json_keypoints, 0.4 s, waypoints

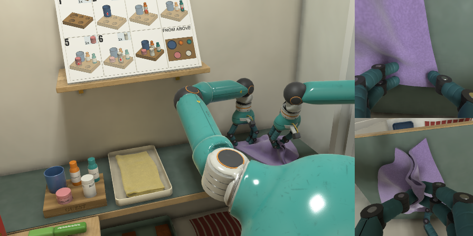R 526 90 89, 35 12 -93, -43 90 -5, 0, tips 0 -2 142, 12 14 145, -12 12 147. L 643 232 19, 5 1 -100, -48 88 -2, 41, tips 0 29 146, 12 -30 147, -12 -29 146. Base. Camera -610 146 703, 88 25 -42, 24 -97 -6
{"right": {"points": [483.7, 75.5, 200.4, 529.9, 80.6, 89.3, 521.3, 98.6, 88.4], "thumb": [0.0, -2.4, 142.3], "index": [11.5, 14.3, 144.6], "middle": [-11.5, 12.1, 146.8]}, "left": {"points": [636.6, 231.3, 138.9, 628.5, 259.2, 18.5, 657.8, 205.5, 19.6], "thumb": [0.0, 29.1, 145.7], "index": [11.5, -29.8, 146.8], "middle": [-11.5, -28.7, 146.4]}, "base": [0.0, 0.0, 0.000]}

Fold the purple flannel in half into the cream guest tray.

{"right": {"points": [483.9, 76.1, 200.3, 530.1, 81.2, 89.2, 521.4, 99.2, 88.2], "thumb": [0.0, 15.6, 131.3], "index": [11.5, 2.5, 140.3], "middle": [-11.5, -8.4, 137.3]}, "left": {"points": [636.2, 234.4, 134.4, 626.5, 264.6, 14.2, 657.7, 207.9, 14.9], "thumb": [0.0, 36.1, 146.7], "index": [11.5, -24.8, 145.9], "middle": [-11.5, -27.4, 146.2]}, "base": [-0.1, 0.1, 0.000]}
